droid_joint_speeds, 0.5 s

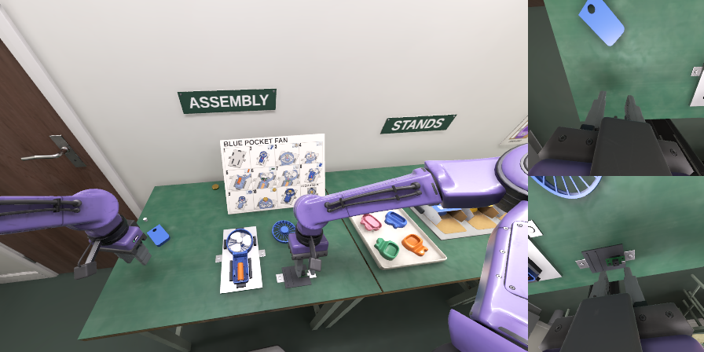R joints 136 40 38 129 -36 -73 82, 331 -165 55, -26 1 -97, -3 -100 0, 30. L joints 164 21 -1 123 -16 -50 13, 416 301 103, 0 0 -100, -26 -97 0, 36. Torso joints 669. Base. Camera 134 -13 595, 76 -12 -64, -15 -99 0

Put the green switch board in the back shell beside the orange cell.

[-0.11, -0.04, -0.05, -0.02, -0.14, 0.13, -0.02, 0.68, 0.00, 0.00, 0.00, 0.00, 0.00, 0.00, 0.00, 0.62, 0.000, 0.000, 0.000, 0.000]
